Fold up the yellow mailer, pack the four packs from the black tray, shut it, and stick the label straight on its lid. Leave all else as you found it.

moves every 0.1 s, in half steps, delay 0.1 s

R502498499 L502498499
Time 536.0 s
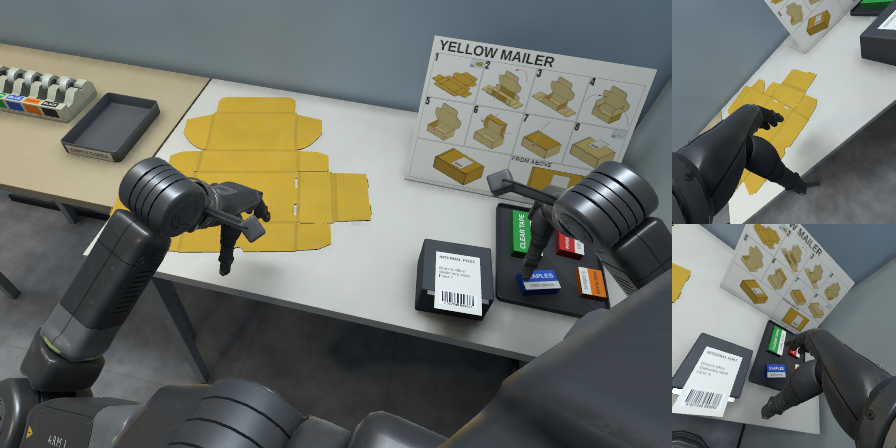C551 R581629352500600500539500592096t515488623i521606624m504606625r487607622l472604602e625625292 L471640358500600500461500408096t515512623i521394624m504394625r487393622l472396602e421636287

B500502501
B501508503
B503516506
B504524509
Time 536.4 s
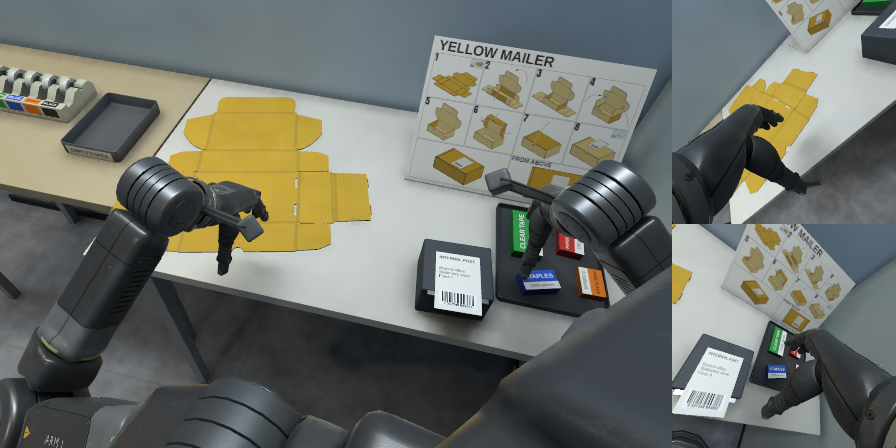C551 R580629353500600500539500592096t515488623i521606624m504606625r487607622l472604602e624625292 L470639358500600500462500408096t515512623i521394624m504394625r487393622l472396602e420636288

B505532511
B505539514
B506546516
B507551519
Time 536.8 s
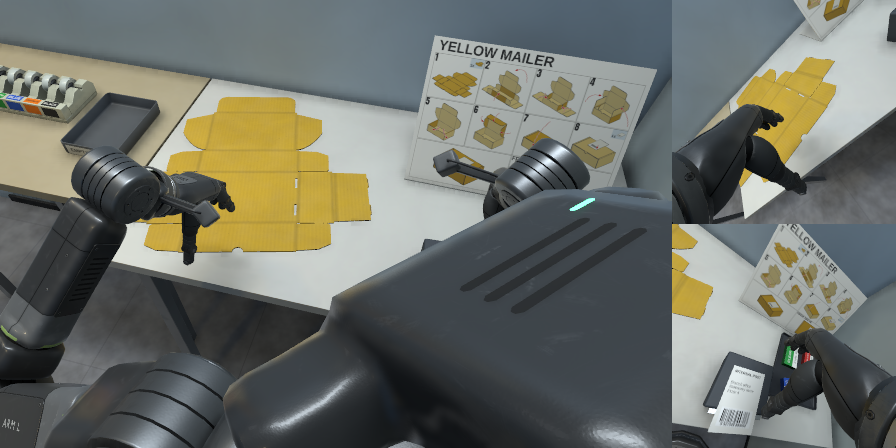C551 R564629362500600500535500594096t515488623i521606624m504606625r487607622l472604602e612625302 L453640363500600500465500406096t515512623i521394624m504394625r487393622l472396602e408636290

B508556520
B508560522
B509563522
B509565524
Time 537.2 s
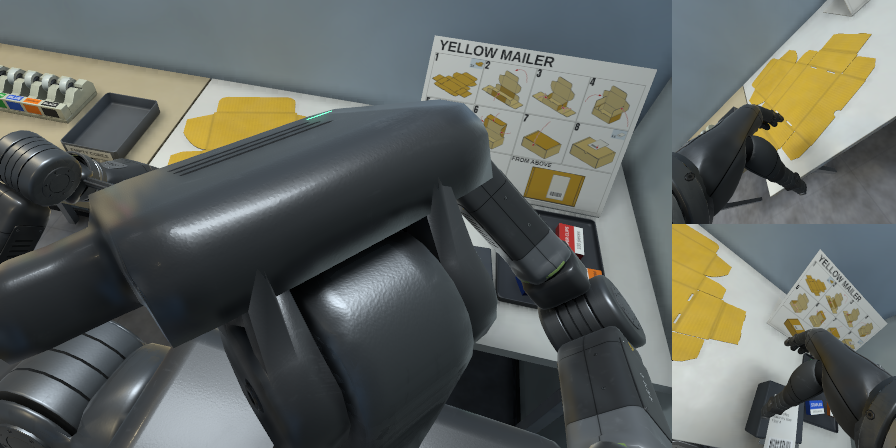C551 R536629375500600500530500595096t515488623i521606624m504606625r487607622l472604602e589625317 L426640370500600500470500404096t515512623i521394624m504394625r487393622l472396602e386636294

B509565524
B508566524
B509564523
B508561522
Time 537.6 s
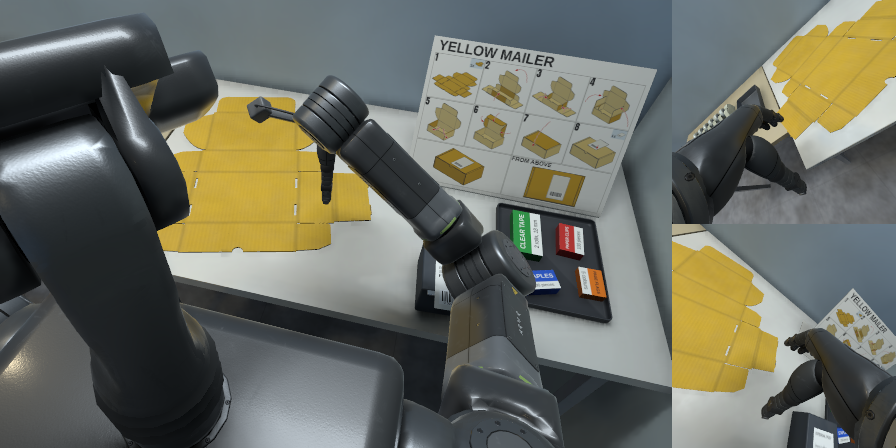C551 R503629388500600500523500597096t515488623i521606624m504606625r487607622l472604602e560625334 L393640376500600500477500403096t515512623i521394624m504394625r487393622l472396602e359636298

R503498497 B508558521
B507553519
L503496497 B507548518
B506542516
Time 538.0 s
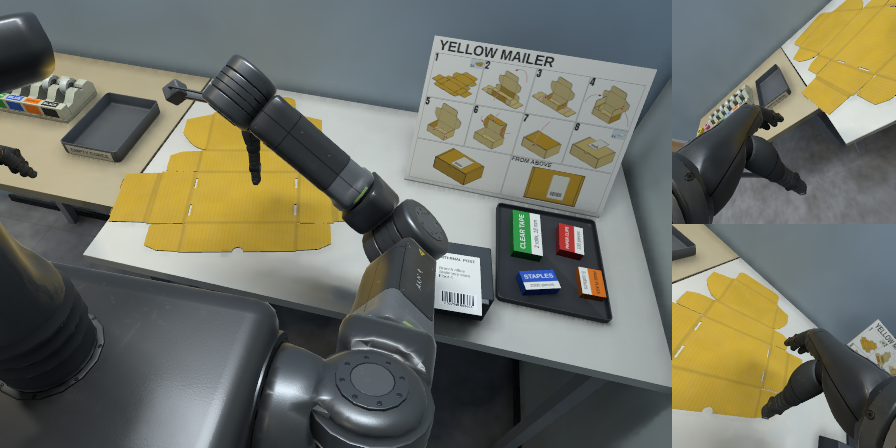C551 R473629398500600500517500598096t515488623i521606624m504606625r487607622l472604602e533625347 L365640379500600500483500402096t515512623i521394624m504394625r487393622l472396602e334636299

B506536513
B504528510
B503520507
B502512504
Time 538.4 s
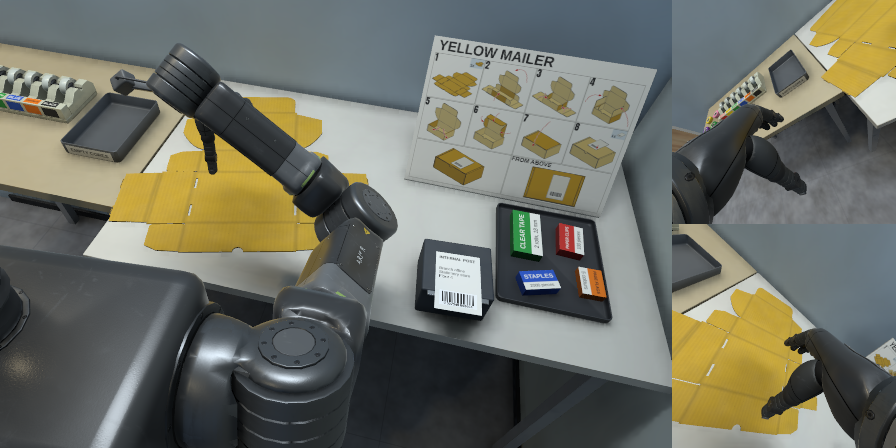C551 R456629403501600500514500599096t515488623i521606624m504606625r487607622l472604602e516625355 L348640380500600500486500401096t515512623i521394624m504394625r487393622l472396602e319636299

hold
hold
hold
hold
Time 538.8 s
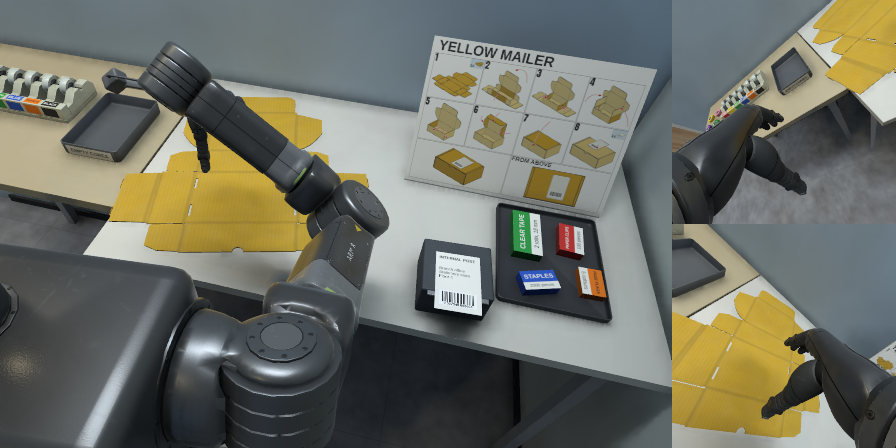C551 R454629403500600500513500599096t515488623i521606624m504606625r487607622l472604602e512625357 L346639380500600500487500401096t515512623i521394624m504394625r487393622l472396602e316636299

hold
hold
hold
hold
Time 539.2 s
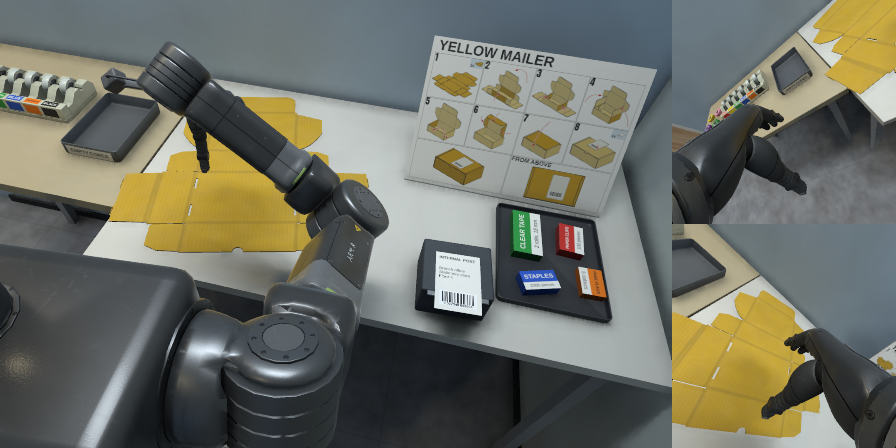C551 R453629403500600500513500599096t515488623i521606624m504606625r487607622l472604602e512625357 L346640380500600500487500401096t515512623i521394624m504394625r487393622l472396602e316636299

hold
Lm500503500
Li498500500m500520498r500513502l500503502
Li496500500m500547483r501546492l502524507
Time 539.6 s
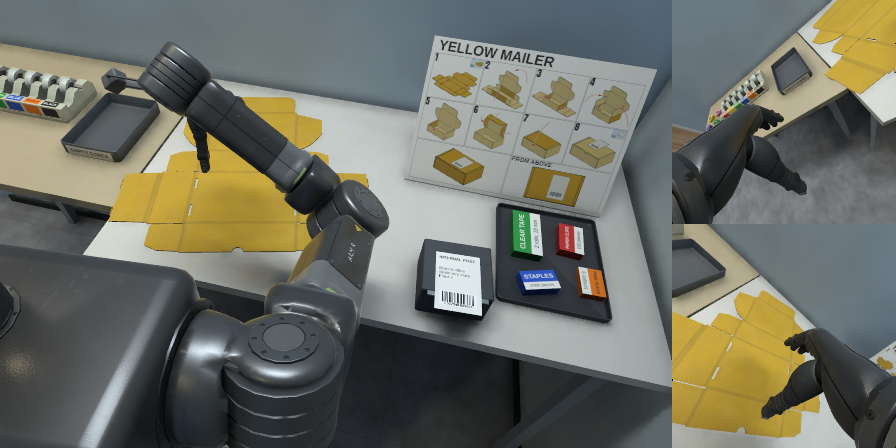C551 R454629403500600500513500599096t515488623i521606624m504606625r487607622l472604602e512625357 L346640380500600500487500401096t515512623i521394624m504396625r487393622l472396602e316636299

Li495500500m502556459r502561468l506556494
Lm502541454r502551450l507562465
Li498500500m502517466r501522455l505540454
Lr501505474l502511463
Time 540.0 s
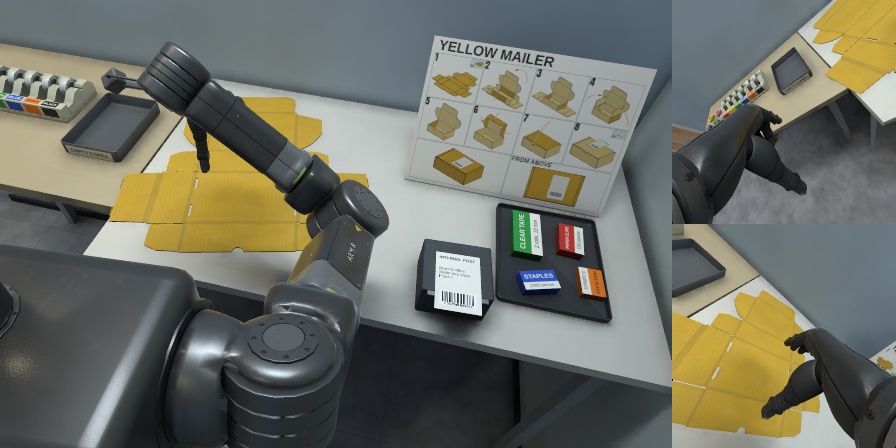C551 R454629403500600500513500599096t515488623i521606624m504606625r487607622l472604602e512625357 L346640380500600500487500401072t515512623i516396624m506455583r490459584l478459586e316636299

Ll500500487
Lr501500496l501500497
Ll501500498
L510500502500504500500l501500498
L521502505499512498500e505506514
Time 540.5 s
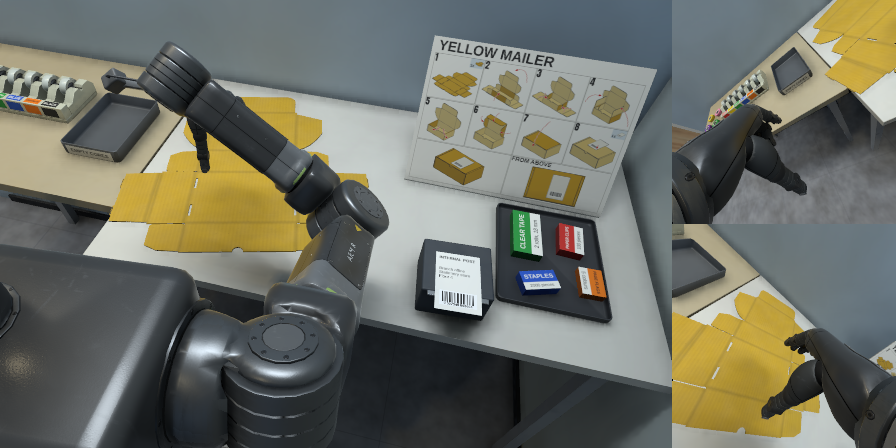C551 R454629403500600500513500599096t515488623i521606624m504606625r487607622l472604602e512625357 L346640380500600500487500401072t515512623i516395624m506457575r490460567l479462562e316636299

L537506509497520495500l500499499e509510523
L550508513498528493500e511514532
L564508516498536493500e510512540
L576506519498544491500e514512549
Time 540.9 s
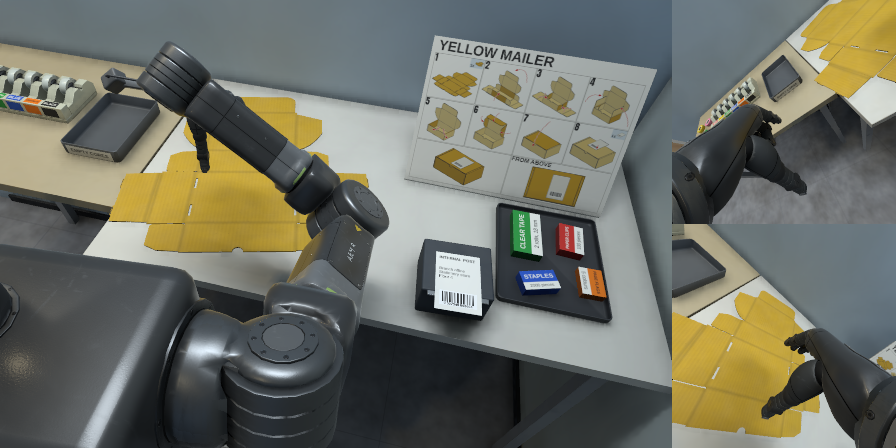C551 R453629403500600500513500599096t515488623i521606624m504606625r487607622l472604602e512625357 L351641382503600498476499403072t515512623i516395624m506457575r490460566l479461560e317637303

L586502520500550492500e519510556
L593500517501556490500e519510563
L599498515502560490500e520506567
L602492512504564493500e521500571
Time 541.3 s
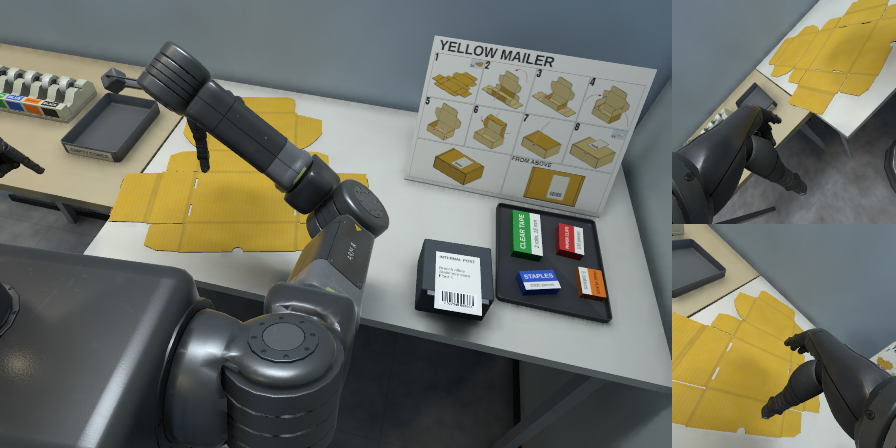C551 R454629403500600500513500599096t515488623i521606624m504606625r487607622l472604602e512625357 L367642386507600496446500416072t515512623i516395624m506457575r490460566l479461560e320639313

L603488508506566493500e524492574
L602484505508566494500e524486576
L597482500508564494500e522480574
L590480496509562496500e522474569
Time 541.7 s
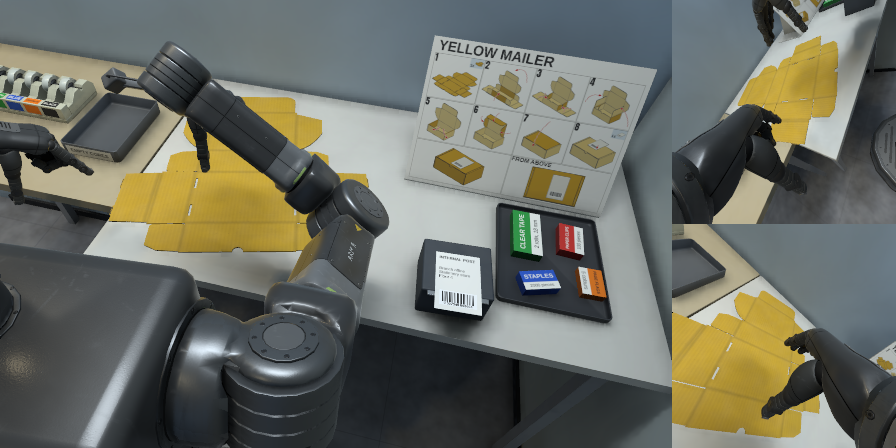C551 R454629404500600500513500599096t515488623i521606624m504606625r487607622l472604602e512625357 L386641388509599495416505445072t515512623i516395624m506457575r490460566l479461560e324638328

L578480493509558498500e521468565
L568482493509554498500e518466558
L558484492507548498500e516466551
L550486490506542500500e513466545
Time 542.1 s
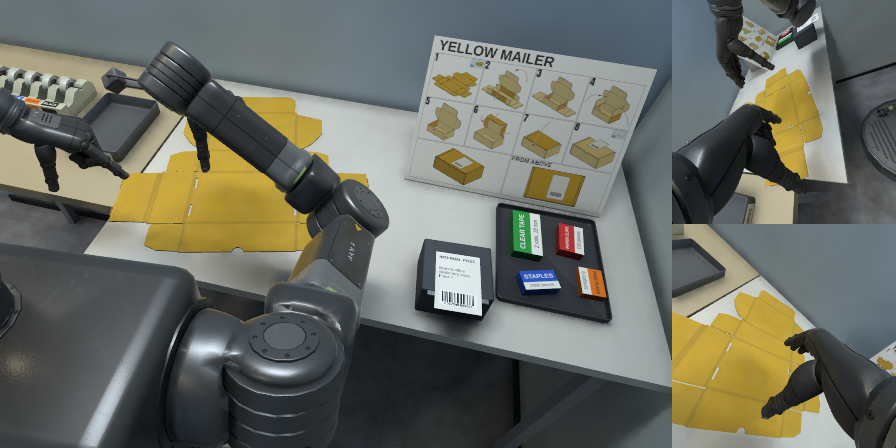C551 R454629404500600500513500599096t515488623i521606624m504606625r487607622l472604602e512625357 L401638388508600497402508482072t515512623i516395624m506457575r490460566l479461560e328632341

L541486492504534499500e511468538
L533488492504528501500e509472531
L522490493504520501500e507478522
L516494496502514500500e505484514
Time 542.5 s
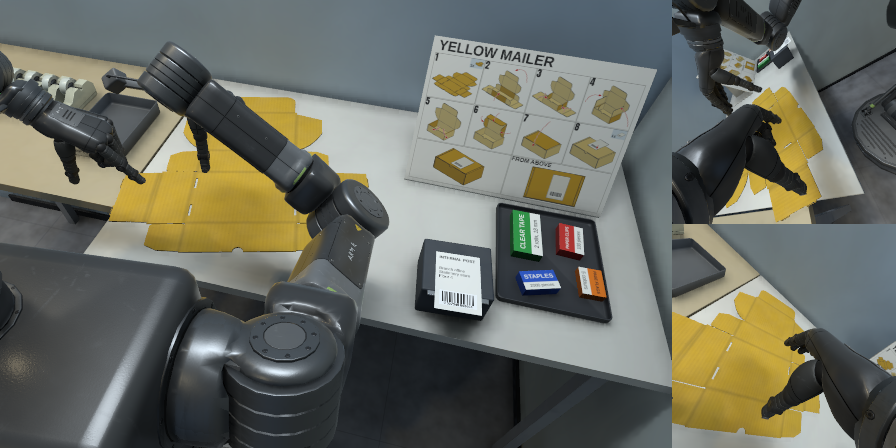C551 R454629404500600500513500599096t515488623i521606624m504606625r487607622l472604602e512625357 L409635387508600498401508507072t515512623i516395624m506457575r490460566l479461560e330626349

L509496498502508500500
hold
hold
hold
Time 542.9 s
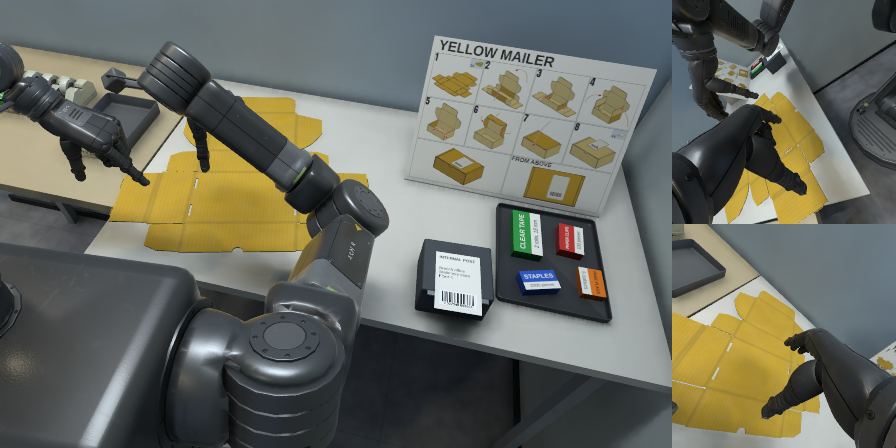C551 R453629404500600500513500599096t515488623i521606624m504606625r487607622l472604602e512625357 L411635386507600499401507514072t515512623i516395624m506457575r490460566l479461560e331624351

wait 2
L501496496
L503494495
hold
L503496497
hold
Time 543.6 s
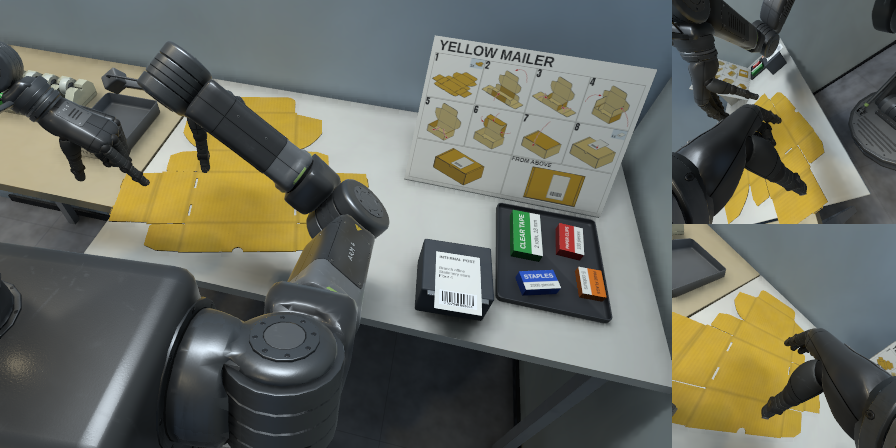C551 R454629404500600500513500599096t515488623i521606624m504606625r487607622l472604602e512625357 L411635386507600499401507514072t515512623i516395624m506457575r490460566l479461560e331624351

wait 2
Ri498500500m500487500r500495501
Ri496500500m500461491r500472499l501485506
Ri495500500m501443468r501440477l505454502
Rm502453453r502441452l507436478
Ri498500500m502476459r504465447l506452454
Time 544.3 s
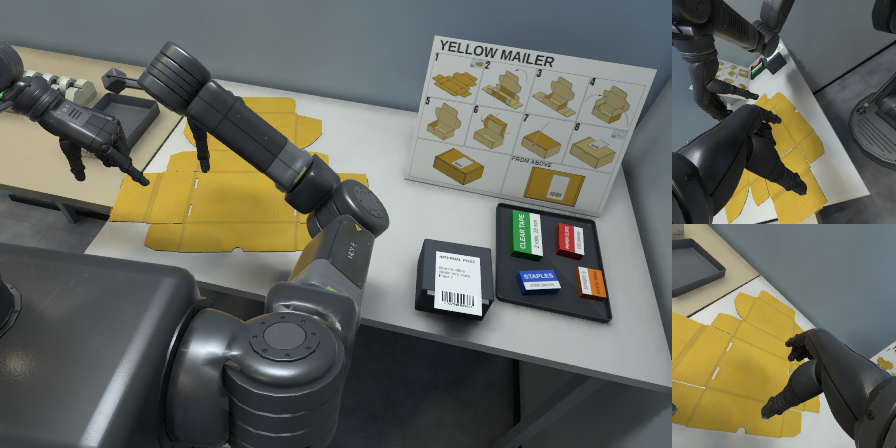C551 R454629404500600500513500599084t515488623i518606624m504568616r486575620l473587609e512625357 L411635386507600499401507514072t515512623i516395624m506457575r490460566l479461560e331624351

Rr502491466l504479458
Rl501499476
Rr500500497
R505498497500496500500t500501500i500499500 L502498499t500498501i500502501
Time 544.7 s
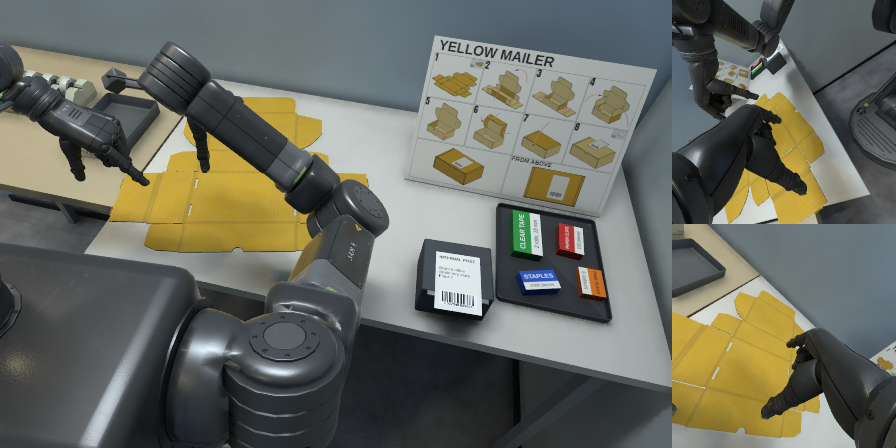C551 R454629404500600500513500599072t515488623i516605624m506544575r490540567l478538563e512625357 L411635386507600499401507514072t515512623i516395624m506457575r490460566l479461560e331624351

R513502497502486500500l501500499e532492496 L504500501500498500500t500493502i500507502m500500498r500500498l500500498
R523506498502474500500t500503501i500497501e560486491 L507502504t500499500i500501500m500500499r499500500l500500499
R534508496502464500500t500501501i500499501e581482483 L511504507500496500500t500499500i499500500l500499500
R538508495501460502500t500503501i500498501e581486475 L512504509500496500500t500501500i499499500m500500501r500500501l500500501
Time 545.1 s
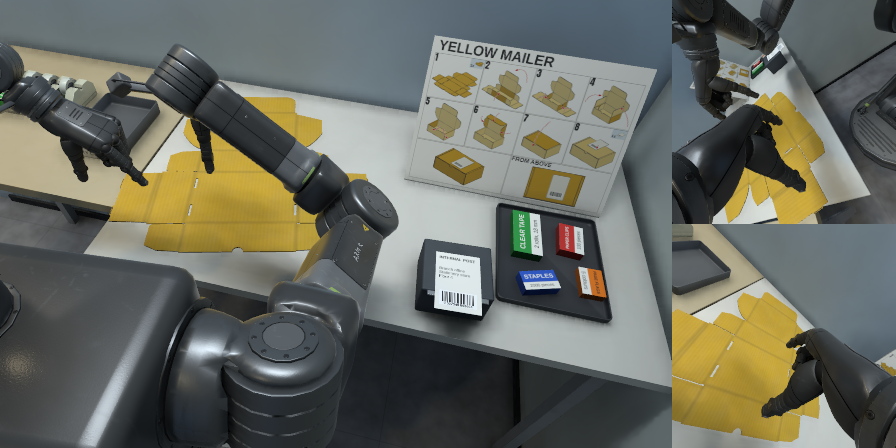C551 R455630404500600500505500600070t515489623i516604624m506544575r490540567l479539560e517623356 L412635386507600499401508513065t515508624i516399625m506457574r490460565l479461559e331624351

R538508495501458502500e572496469 L512506509500496500500t500499501
R536510495501458502500t500503501e562506466 L512506509500496498500t500497501i500504501
R536510497501458502500t500506501i500495501m500500499r500500499l500500499 L511506507500496500500t500493502i500508502m500500499r500500499l500500499
R536510497501458502500t500501500i500499500 L510506509500496500500t500497500i500502500m500499500r500500501l501500500
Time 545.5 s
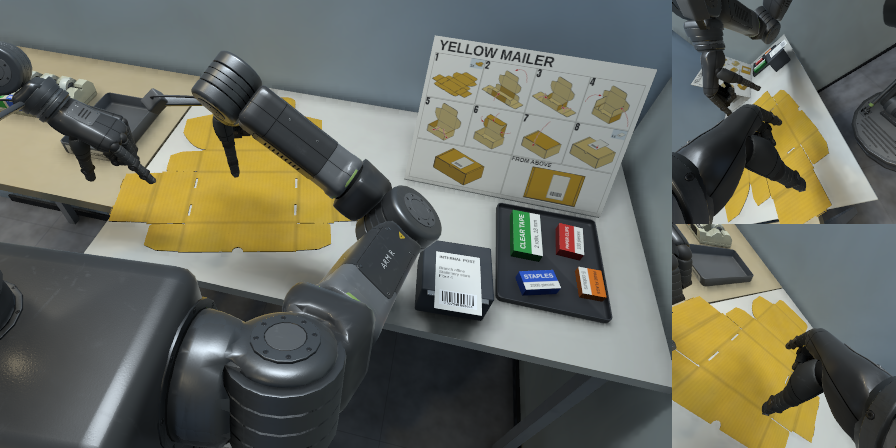C551 R462632403499600501479499598066t515492624i516602625m506544575r490540567l479539560e531622351 L414636389508600499401508510065t515508624i515399625m506457574r490460566l479461560e333625352

R538510497501458502500t500503501i500497501 L510504509500496500500t500494501i500505501m500500499r500500499l500500499
R538510495501458502500t500511501i500489502m500500497r500500498l500501498 L512504509500496500500t500503499i500498499m500500501r500500501l500500501
R538510497501458502500t499501500i499498500m500500501r500500501l500501500 L512504509500496500500t499500500i500501500
R536510497501458502500t500507501i500492501m500500499r500500499l500500499 L512504509502496500500t500491501i500509501m500500498r500500499l500500499
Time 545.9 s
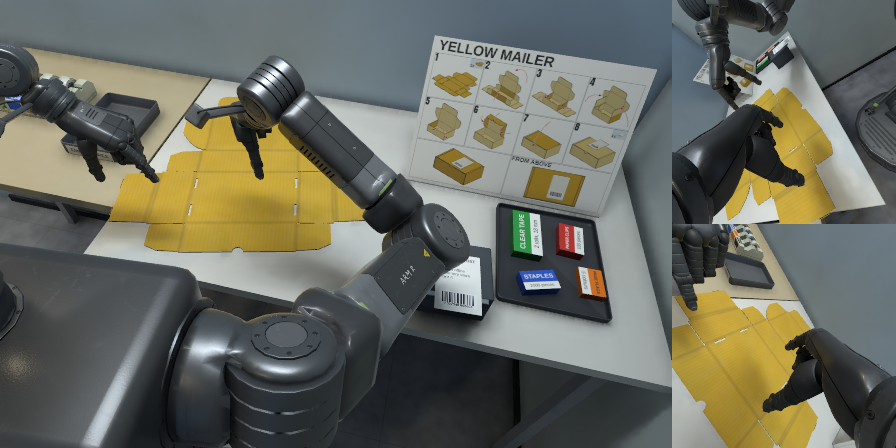C551 R469634403498600501452498588058t515497625i516597626m506544573r490540565l479539559e540624344 L415638391508600499401508507057t515503625i515404626m506456574r490460566l478461559e334626353

R536510497501458502500t500494498i500507498m500500502r500500501l500500501 L510506509502494500500t500498500i500501500m500499500r499500500l501500500
R538510497501458502500t500500499i500500499 L510506509t500495501i500505501m500500499r500500499l501500499
R536510497502458500500r500500501 L510506509500496500500t500506499i500495499m500500501r500500501l500500501
R538510497502458500500t500507501i500492501m500500499r500501500l501500500 L510506509500496500500t500500499i500500499
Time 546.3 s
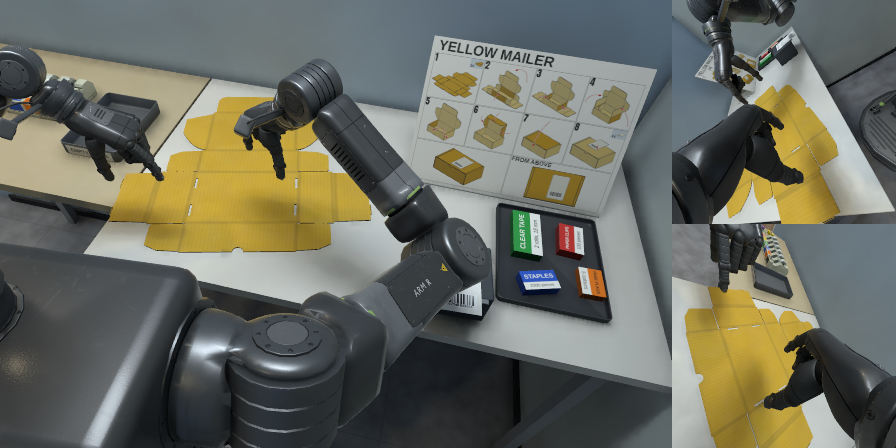C551 R475636403496600501430496571056t515499625i515595626m506544574r490540565l478539559e546625339 L418639393508600500400508504053t515500626i515407626m506456574r490460566l479461559e336626354

R536510497501458502500t500499500i500501500m500499500r500500501l501500500 L510504509500496500500t500501499
R536510497501458502500t500499500i500501500m500499500 L508504508500496500500t500499499i500502499
R534510496501458502500t500510500i500491500m500500499r500500499l500500499 L510504509500496500500t500498500i500502500
R536510497502458500500t500501499i500499499m500501500r500500499l500499500 L510506509500494500500t500497500i500503499
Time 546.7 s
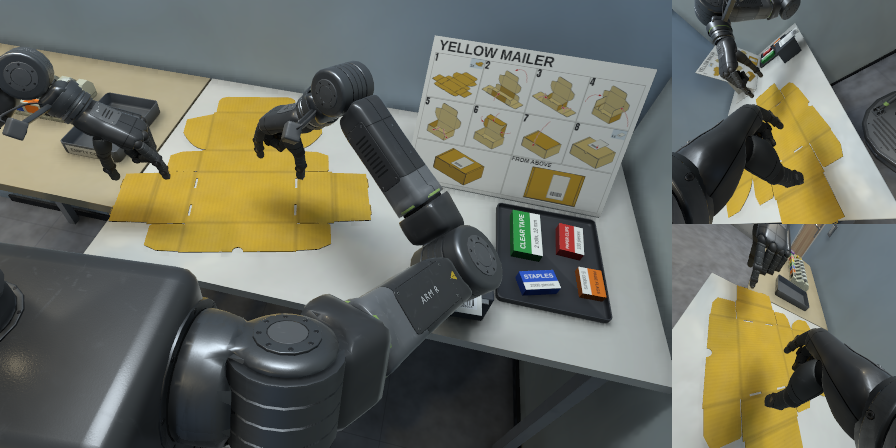C551 R482639403494600501413494550053t515500625i515593626m506543574r490540566l479539559e549625336 L419640395508600500400508502054t515501625i515408625m506456574r490460566l478461560e337627355

R536510497502458500500t500501499i500499499r500501500 L510506509t500496499
R536510497504458501500t500498497i500501495m500500501r500500501l500500501 L508506508500496498500t500491501i500510501m500500499r500500499l501500499
R535514499502458500500t500505498i500497500 L508510510500496498500t500501500i500501499m500500501l501500500
R534522505502460500500t500513500i500488500m500500498r500500498l500501499 L506518516500496500500t500499498i500503492
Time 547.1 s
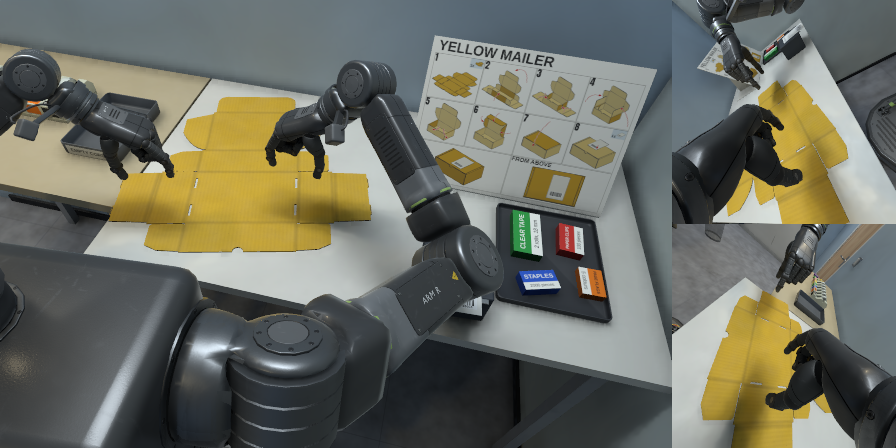C551 R489641402493600501403493524048t515504624i515589625m506544574r490541566l479539559e549624337 L421642397508600500400508499047t515496624i515412625m506456574r490460566l478461560e339628356

R532532512502464500500t500500499i500498495m499500500r500499500l501500500 L504528524502496500500t500499493i500500492m500500501
R528544521502472500500t500500493i500499492m500500501r500500501 L501540529t500496492i500502492
R522550528500482500500i500503492m500500501r500500501l500500501 L498548532500498500500t500497493i500503493
R512554534500490500500t500504488i500499492 L495554534t500495491i500504493
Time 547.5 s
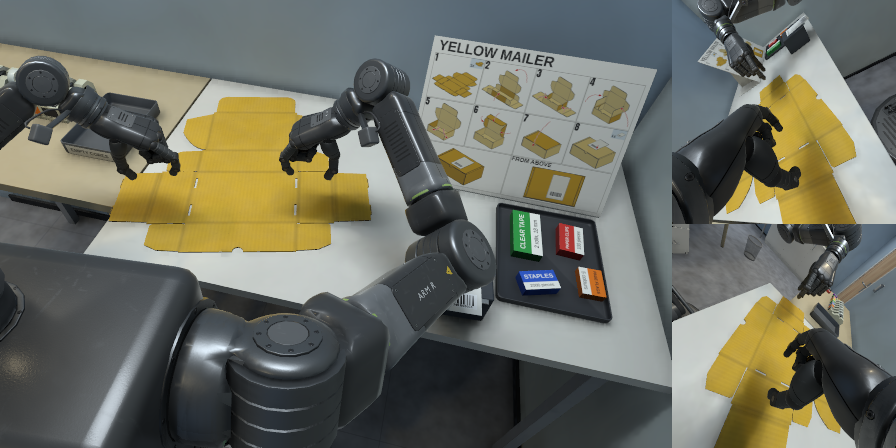C551 R495647405492600500400492500039t515509622i515583620m506544574r490540566l479539559e546624339 L422647401508600500400508496041t515492619i515416617m506456575r490460566l479461560e341630356

R510558535t500504491i500496492 L493556537t500494491i501504492
R506556534t500505492i500496493 L491556535t500494492i501504495
R506550533t501505495i501495495 L492550531t501495495i501503497
R504538526t500505499i500496500m500500499r500500499l501500499 L494540523t500496500i500504499m500500499l500500499
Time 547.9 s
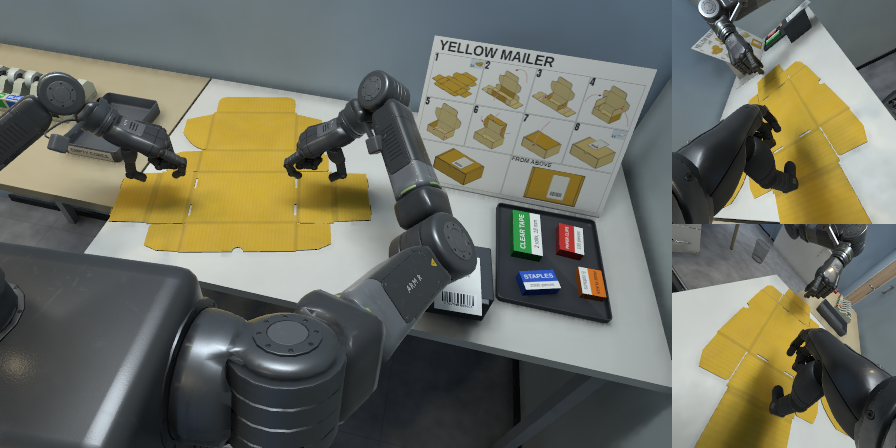C551 R497658411492600499400492496033t515513609i516580610m506544574r490540566l478539560e541625343 L421658408508600499400508496032t515486609i516422608m506456575r490460566l479461560e343633356

R503522513t500501499i500500499m500499500r499500500l501500500 L497522514t501492499i501508498m500500497r500500497l500500498
Rt500501499i500499499m500500501r499500500 Lt500499499i500501500m500500499r500500501l500499500
Ri500500499m500500501r500500501 Li500498501m500500501r500500501l500500501
hold
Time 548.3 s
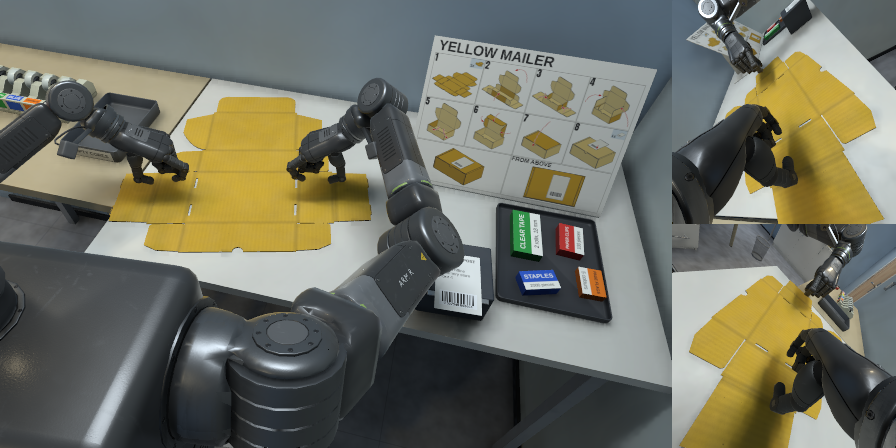C551 R498664415492600499400492496028t516517607i516577608m506543574r490540566l479539560e538626345 L420664412508600500400508496022t516479607i517428606m506456573r490460564l479461558e345634356

hold
hold
R499496498
L498496500
hold
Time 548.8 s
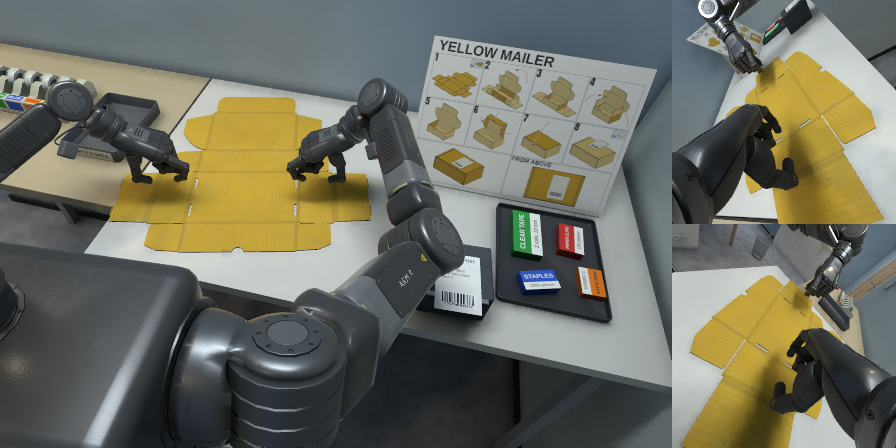C551 R498663415492600500400492496027t516518606i516577608m506544575r490540567l479539560e538626345 L420664412508600500400508496027t516482606i516424608m506456574r490460566l479461560e345634356

R500496498
hold
hold
R501514496 L501516496
R503532495 L503532497
